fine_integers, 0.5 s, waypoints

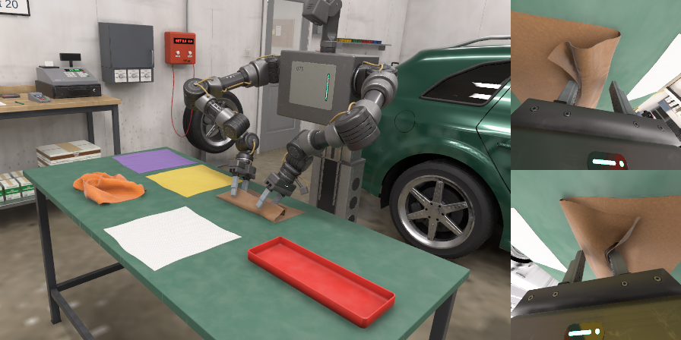R 439 -59 828, 44 29 -85, -89 0 -46, 42. L 441 87 830, 44 -30 -85, 89 0 46, 53. Base. Camera 1383 982 1389, -67 -68 -31, -72 69 5
43884,-5939,82810,-19005,17649,-1765,4158,44086,8670,83027,19013,17576,1725,5319,0,0,0

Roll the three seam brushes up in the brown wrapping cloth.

41719,-6031,82887,-20162,19693,1398,8819,41734,8728,82874,20245,19669,-1469,8796,-9,0,1
